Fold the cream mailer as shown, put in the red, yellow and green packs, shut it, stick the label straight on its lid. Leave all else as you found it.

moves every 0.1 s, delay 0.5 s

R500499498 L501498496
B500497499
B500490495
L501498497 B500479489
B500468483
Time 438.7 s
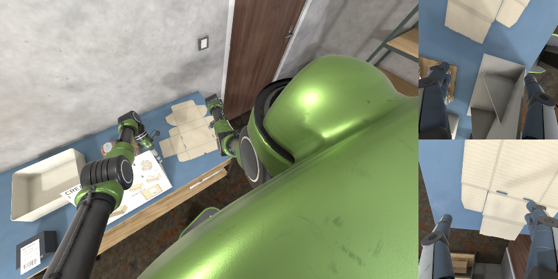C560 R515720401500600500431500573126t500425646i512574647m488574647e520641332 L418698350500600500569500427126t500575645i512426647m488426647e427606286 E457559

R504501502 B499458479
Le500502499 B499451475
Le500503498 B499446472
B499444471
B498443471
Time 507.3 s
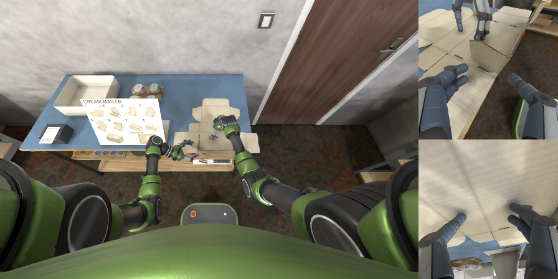C562 R504718382463593501483494402076t500451646i512546648m488542647e544648282 L473713349572556541541513410070t500544645i512457647m488457646e440654261 E500562

R500502473 L495491530522522521500
R500503477 L496491530522522521500
R501503480499499501500 L497490531522523520500
R501502481 L498490531521523520500
R501501486 L498490533521524520500
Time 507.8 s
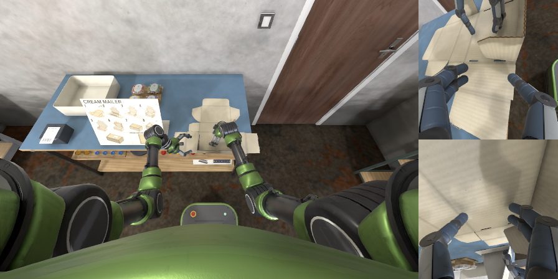C562 R504716368463593500482493402071t500455646i512543647m488542647e547653269 L467711358566564540506549413070t500544645i512457647m488457646e440653267 E500562

L499490533520524521500
L499490534520524521500
L500489534519524521500
L500490533518523520500
L500491529516522519500
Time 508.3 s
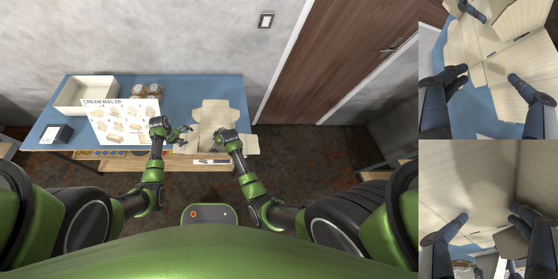C562 R504717359462593499483492402070t500456646i512543647m488542647e549654260 L465707371560569541464568436070t500544645i512457647m488457646e441652273 E500562

L500492523513518515500
L500494516509513511500
L500496509505507506500
hold
L500499501501501501500
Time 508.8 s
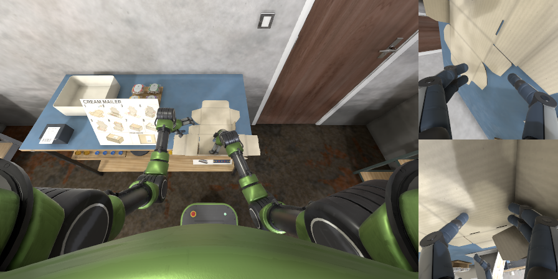C562 R504717357462592498483491402070t500456646i512543647m488542647e550654259 L464704385553574541429565473070t500544645i512457647m488457646e444650280 E500562

hold
hold
hold
hold
hold
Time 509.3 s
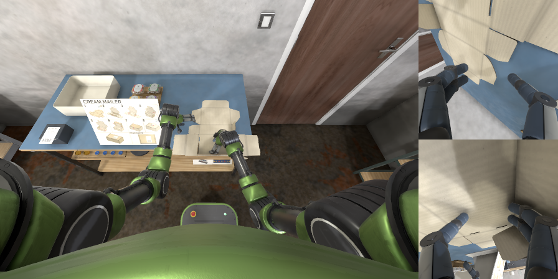C562 R504717357462592498483491402070t500456646i512543647m488542647e550655259 L464701392549577541417556495070t500544645i512457647m488457646e445648284 E500562

L500499497
L500498497
L500498497
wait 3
R503500501501500499500
R507500502
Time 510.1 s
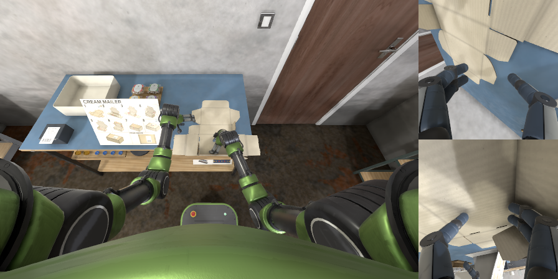C562 R504717357462592498483491402070t500456646i512543647m488542647e550655259 L464701392549577541417555495070t500544645i512457647m488457646e445648283 E500562

R511500503
R513501504501501500500
R511503503
R507505502501501500500
R503504499503500500500
R501502498506500500500 L500501499
R500501496509500499500 L501506499
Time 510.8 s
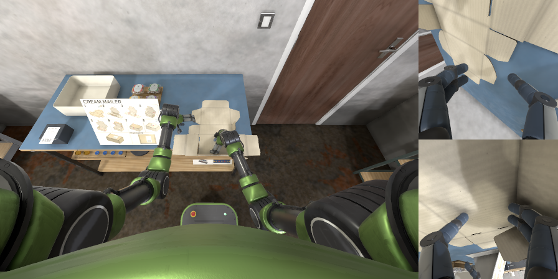C562 R506717357463593499483492402070t500456646i512543647m488542647e550655259 L464701391549577541417555495070t500544645i512457647m488457646e445648283 E500562

R500500496511500500500 L502513499
R500500496512500500500 L504522499501501500500
R500500496513500500500 L506528499
R500500496512500500500 L509527499
R500501496511500500500 L513521499
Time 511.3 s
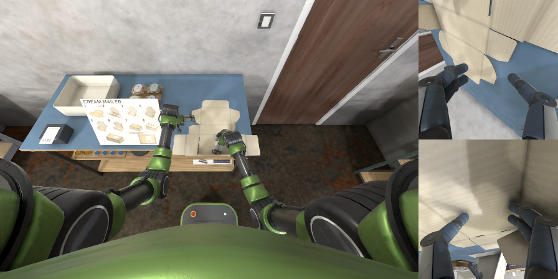C562 R508718359462593501482494402069t500456646i512543647m488542647e550655257 L464701391549577541417555495070t500544645i512457647m488457646e445648283 E500562

R500501497 L518512499
L522505499
R500503499499500501500 L520501498
R500505500495500501500 L517498496
R501507501492499502500i500499501 L513494496
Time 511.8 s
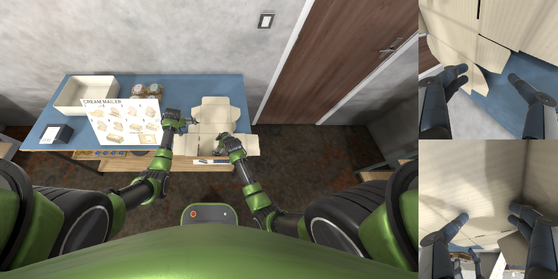C562 R508718358463591517482511402070t500456646i512543646m488542647e552655250 L465710392549577541417556496070t500544645i512457647m488457646e445648284 E500562

R501508502490499503500 L511489497500501499500
R500510502489499503500 L513483497502504498500
R500512502488499503500 L515480497503508496500
R500513501489499503500i500499502 L517480495505514493500
R500514500490499503500t500499500i500498502 L517481494506520489500t500498500
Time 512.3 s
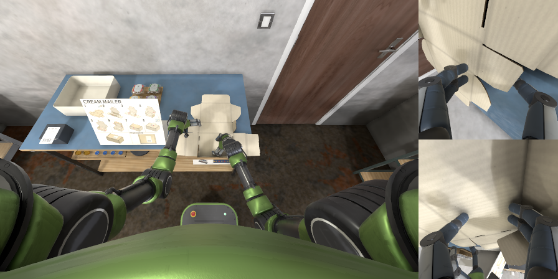C562 R508718358462590520482514403070t500456646i512543646m488542647e553655249 L473713391549577541417555496070t500544645i512457647m488457646e448648284 E500562

R500513499493499502500 L516484493507523487500
Ri500497502 L516488493507525485500
L516492494506525485500
Rt500496501i500495501 L515495495505525485500
Ri500494501 L515499496504525485500t500497500
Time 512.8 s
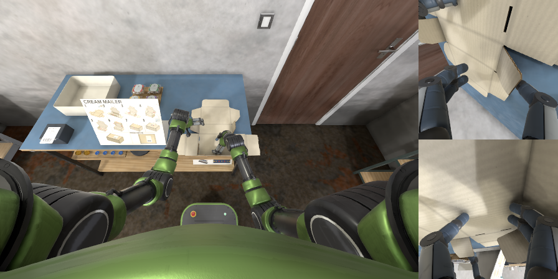C562 R508718360458591506483499402069t500457645i512545646m488542647e551655257 L478707390555574539419558504071t500545645i512457647m488457646e448649283 E500562

Rt500495501 L516503497504524485500
L518510498502521487500
Rt500495501i500493501 L521516499501516490500
Rt500494501 L519518499500510494500
Ri500492501 L515517499500505497500t500500501
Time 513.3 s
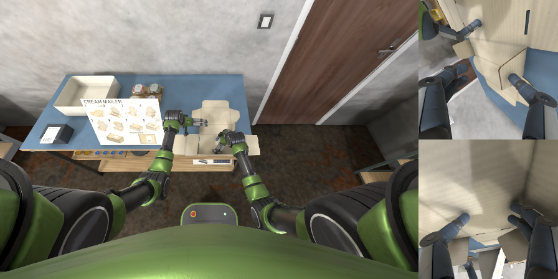C562 R509718360456590502483494402069t500458645i512546647m488542647e551655260 L486702387578558522438571534071t500545645i512457647m488457646e446649284 E500562

L509512499
Rt500493502
Ri500492500 Lt500501500
Ri500491500
Rt500492501 Lt500502500
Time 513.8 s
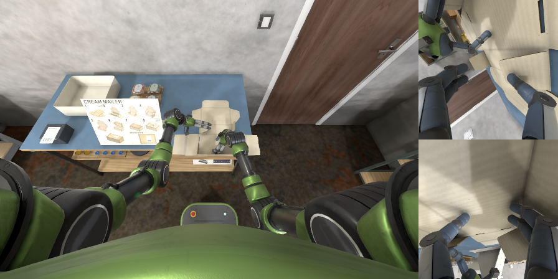C562 R509718360456590502483494402069t500458645i512545647m488542647e551655259 L492705386590544502461578549068t500542645i512457647m488457646e445644294 E500562

hold
Ri500491500 Lt500502499
hold
Rt500492500 Lt500502499
hold
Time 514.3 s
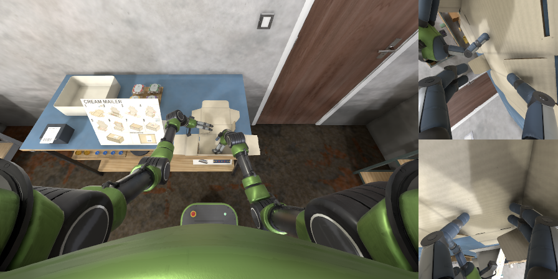C562 R509718360456590503483495402069t500457646i512545647m488542647e551655259 L495708386590543499464578551069t500543646i512457647m488457646e446643296 E500562

Ri500490500
Rt500492500
L500502503
L500502504t500501501
hold
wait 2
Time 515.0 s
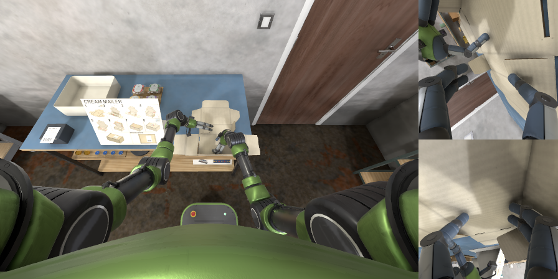C562 R509718360456590503483495402070t500456646i512544647m488542647e551655259 L495708386590543499464578551070t500544645i512457647m488457646e446643296 E500562

Ri500490500
hold
L500499501500500501500t500495500i500505500m500506500
Rt500492501 L498496502499498504500t500490500m500510500
L495492504498496509500i500505500m500505500
L491487506497492516500t500495500i500505500m500505500
L488484507496490523500t500497500i500505500m500503500
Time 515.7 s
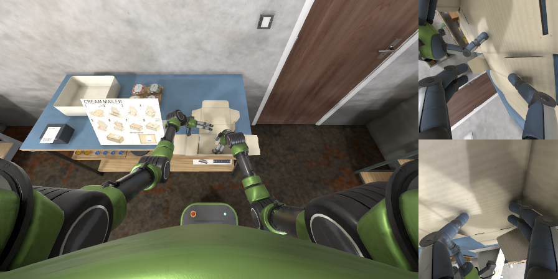C562 R509718360456590502483494402070t500456645i512543647m488542647e551655259 L495708387590543499464578550071t500545646i512457647m488457646e446642297 E500562

L486484507495487527500t500498499i500501500m500502500
L485486507495486529500t500494499i500503500m500504500
R499513499i500490499 L485489507495486530500t500500499m500501500
L486491507495486530500t500501500
L488492507494486530500
